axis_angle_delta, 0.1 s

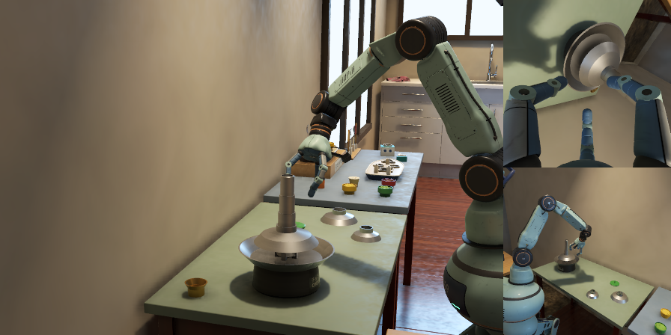R 394 -183 236, 30 49 -82, 48 67 57, 68, tips 0 -42 146, 36 21 146, -36 21 146. Base. Camera 616 1469 650, -4 -98 -21, -100 4 0

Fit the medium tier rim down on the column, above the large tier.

position: -1.7 -4.1 -0.1; rotation: -0.06 0.53 -0.85 8.9; gripper: 6.9; thumb: 0.0 0.0 0.0; index: 0.1 0.0 0.0; middle: -0.1 0.0 0.0
base: 0.0 0.0 0.0
